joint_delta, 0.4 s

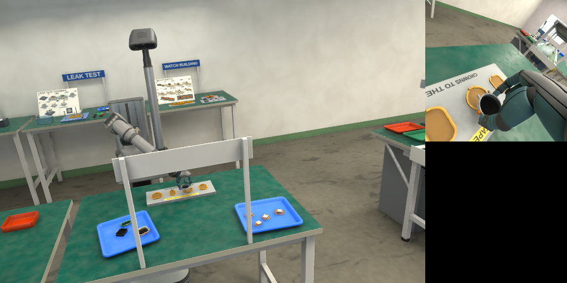R joints 17 53 49 93 2 55 -85, 403 237 55, -18 -3 -98, -30 95 3, 25, tips 13 13 104, 13 64 105, 5 37 56. Torso joints 576. Base. Camera 1790 105 777, -92 19 -34, 23 97 -9

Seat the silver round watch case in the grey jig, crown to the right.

R447534500476458554452485t501512498i501488498m500500498 B500500500
